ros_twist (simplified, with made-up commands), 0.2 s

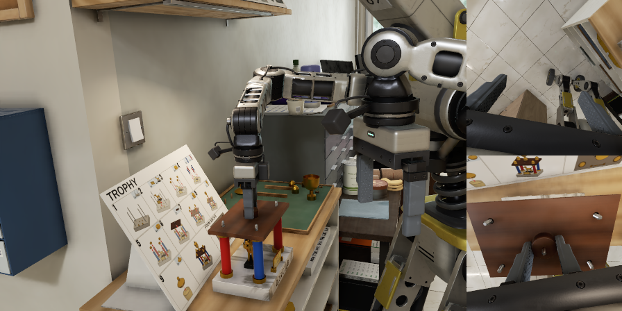R 453 -52 165, 1 0 -100, -38 -92 0, 34. L 342 344 305, 0 0 -100, 0 -100 0, 110. Base. Camera 629 843 535, -15 -96 -25, -98 17 -6

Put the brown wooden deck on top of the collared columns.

right_twist: {linear: {x: 0.000, y: 0.000, z: -0.004}, angular: {x: 0.00, y: 0.00, z: 0.00}}
right_gripper: {position: 0.047}
left_twist: {linear: {x: 0.000, y: 0.000, z: 0.000}, angular: {x: 0.00, y: 0.00, z: 0.00}}
left_gripper: {position: 0.110}
cmd_vel: {linear: {x: 0.000, y: 0.000}, angular: {z: 0.00}}
